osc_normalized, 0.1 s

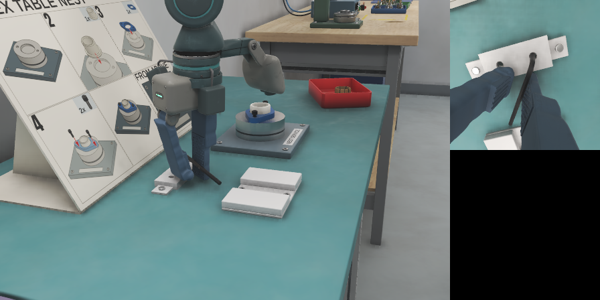R 517 376 16, 6 -1 -100, -14 -99 0, 16. Camera 19 829 297, 65 -67 -35, -72 -69 -2

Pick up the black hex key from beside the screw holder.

[-0.002, 0.001, -0.005, 0.000, 0.000, 0.000, 1.00]
